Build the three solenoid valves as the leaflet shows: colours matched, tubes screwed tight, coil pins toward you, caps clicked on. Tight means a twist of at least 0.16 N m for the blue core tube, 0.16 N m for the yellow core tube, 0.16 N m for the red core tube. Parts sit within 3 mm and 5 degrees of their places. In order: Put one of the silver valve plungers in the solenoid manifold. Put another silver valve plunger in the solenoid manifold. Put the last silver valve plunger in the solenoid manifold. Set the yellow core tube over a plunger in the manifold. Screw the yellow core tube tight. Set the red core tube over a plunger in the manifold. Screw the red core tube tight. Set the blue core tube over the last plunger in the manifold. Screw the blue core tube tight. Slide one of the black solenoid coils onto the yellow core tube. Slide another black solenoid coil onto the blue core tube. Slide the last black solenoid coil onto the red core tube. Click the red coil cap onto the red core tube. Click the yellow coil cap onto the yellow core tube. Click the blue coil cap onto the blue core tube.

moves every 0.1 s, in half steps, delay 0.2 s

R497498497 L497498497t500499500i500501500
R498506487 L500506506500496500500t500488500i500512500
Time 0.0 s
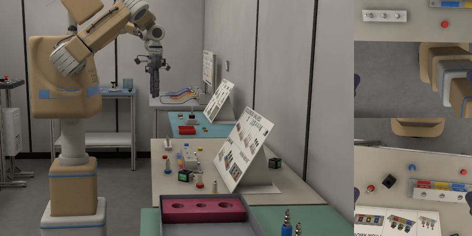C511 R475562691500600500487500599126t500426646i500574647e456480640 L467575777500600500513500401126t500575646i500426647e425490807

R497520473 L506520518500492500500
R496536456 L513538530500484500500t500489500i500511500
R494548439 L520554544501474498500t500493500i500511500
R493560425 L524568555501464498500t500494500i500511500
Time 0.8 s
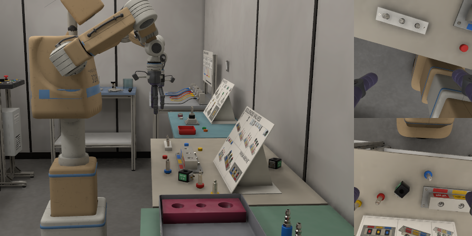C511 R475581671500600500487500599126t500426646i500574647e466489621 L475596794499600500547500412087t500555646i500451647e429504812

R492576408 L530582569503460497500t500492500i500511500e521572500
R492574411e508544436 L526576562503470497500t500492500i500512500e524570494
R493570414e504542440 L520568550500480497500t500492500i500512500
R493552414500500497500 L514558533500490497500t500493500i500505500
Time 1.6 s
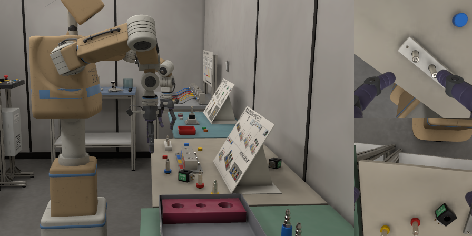C511 R473606635500600501487499599126t500426646i500574647e467505590 L483624814499600500574501433044t500533647i500472647e436526811

R496514449e480536453 L497498497t500498499i500502499
R498512469e490528475 Lt500491498i500511497
R498504487 Lt500500501i500493502
hold
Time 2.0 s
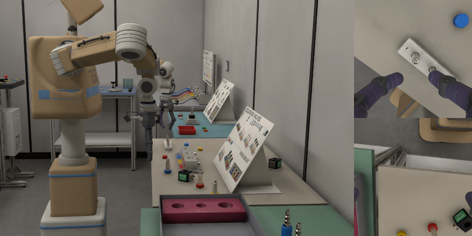C511 R473609624500600501487499599126t500426646i500574647e462512578 L483625814500600501574500433030t500526645i500480645e435527811

hold
hold
Li500499500
hold
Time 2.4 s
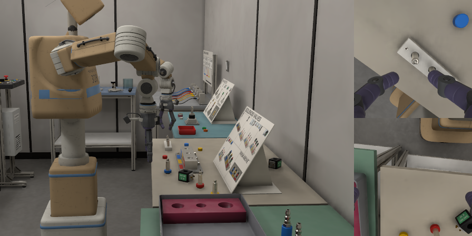C511 R473609623500600500487500599126t500426646i500574647e462512578 L483625814500600500574500433036t500527646i500474647e435527811

R496496499 L495494496
L495492496
hold
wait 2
L500504500t500499500i500501500
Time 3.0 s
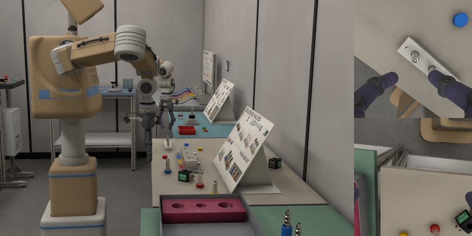C511 R472608623500600500487500599126t500426646i500574647e462512578 L483624814500600500574500433036t500527646i500474647e435526812

L500510500t500491497i500514496
L500516500t500495500i500505500
L503518500t500489497i500516495
L503520500t500501502i500497502
L503522500t500502501
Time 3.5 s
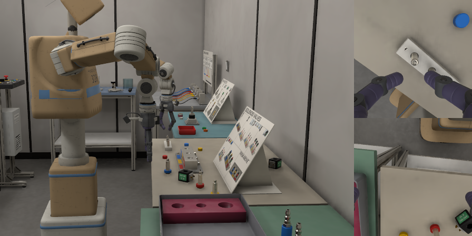C511 R472608623500600500487500599126t500426646i500574647e462512578 L483627814500600500574500433022t500521645i500482645e437529810

L500526500
L497530500
L496532499
L497530497
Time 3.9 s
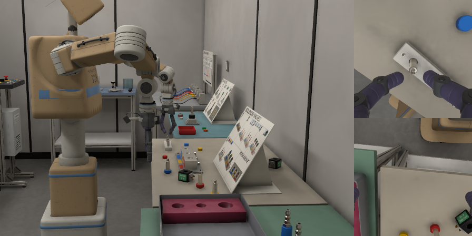C511 R472608623500600500487500599126t500426646i500574647e462512578 L485633814500600500574500433025t500521646i500480647e438533808

L497518497
hold
hold
hold
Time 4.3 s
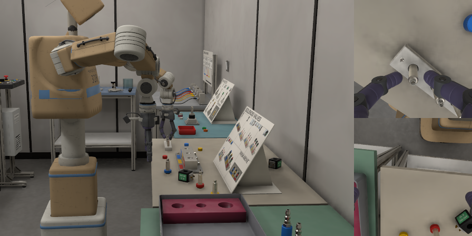C511 R472608623500600500487500599126t500426646i500574647e462512578 L484638814500600500574500433025t500521646i500479647e439536806

L497498500t500495500i500506500
L499498502497500500500
Lt500495500
L497498497500500500500t500495500i500506499
Lt500495500i500506500
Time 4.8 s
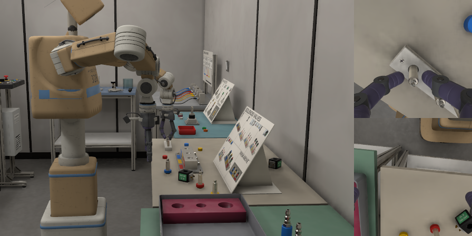C511 R472608623500600500487500599126t500426646i500574647e462512578 L485639814500600499574500433017t500517646i500484647e439536806

L496496499t500495500
Lt500499500i500501500
L497494500t500496498i500508496
L498478499t500492496i500514493
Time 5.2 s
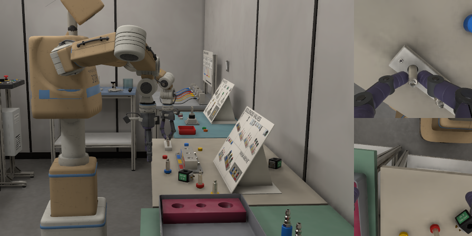C511 R472608623500600500487500599126t500426646i500574647e462512578 L484639814500600500574500433009t500513646i500487648e439536806

L497460497t500490495i500516492
L496440499
L494428500t500489496
L490428496
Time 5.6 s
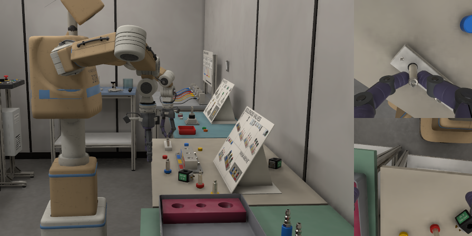C511 R472608623500600500487500599126t500426646i500574647e462512578 L484634814500600500574500433007t500512645i500489646e438532809

L480438496500496500500
L460456491500492500500
L438470489499490502500
L418482484499488502500
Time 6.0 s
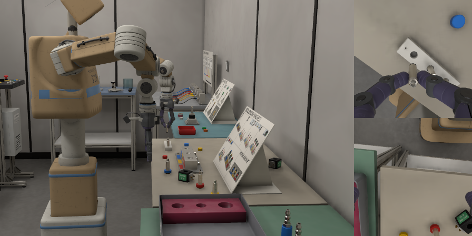C511 R472608623500600500487500599126t500426646i500574647e462512578 L482620814501600500575499434006t500512646i500489646e432523815

L404486483500486503500
L395490480500488503500
L398494480499490502500
L407502482499492502500
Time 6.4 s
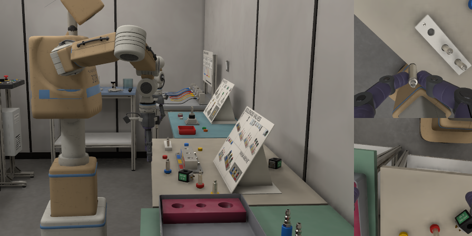C511 R472608623500600500487500599126t500426646i500574647e462512578 L465617811500600500581500441006t500512646i500489646e417522824

L422504486499494502500
L441506488
L458504490
L476502495
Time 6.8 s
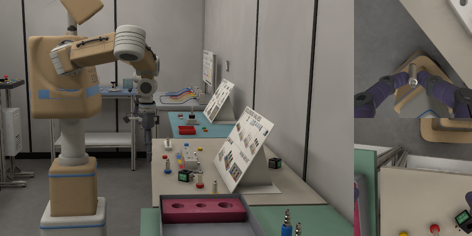C511 R472608623500600500487500599126t500426646i500574647e462512578 L447618807501600500584500445006t500512646i500489646e404524829

hold
hold
hold
B501499497
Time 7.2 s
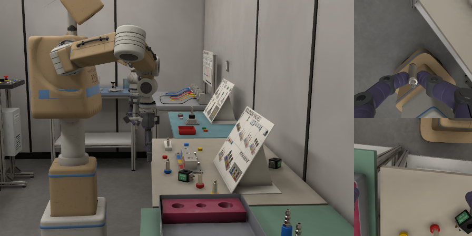C511 R472608623500600500487500599126t500426646i500574647e462512578 L443619807500600500584500445006t500512646i500489646e402525830

B502496489
B504492478
B507487466
B510482453
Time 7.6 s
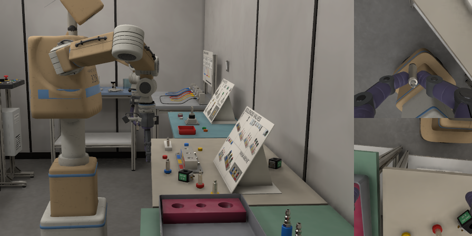C511 R471608620500600500490500600126t500426646i500574647e459512574 L448619804500600500582500443006t500512646i500489646e408525828

B511478443
B513475435
R496498499500500500500 B514473429
B515471423
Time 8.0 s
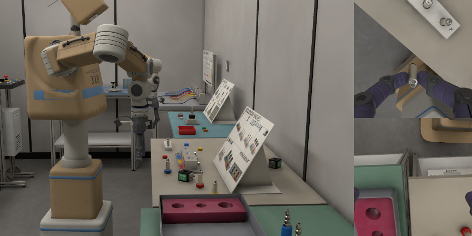C511 R465608599500600500506500600126t500426646i500574647e446512556 L471619784500600500572500430006t500512646i500489646e435525815

B515470421
B515469419
B515469419
R497498497 B515470424
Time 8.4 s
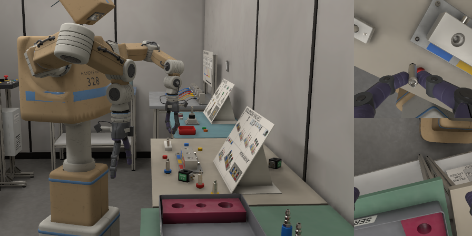C511 R450608573500600500529500596126t500426646i500574647e422512535 L498619752500600500554500416006t500512646i500489646e469525789

B514472429
B512475435
B511479445
B509483455
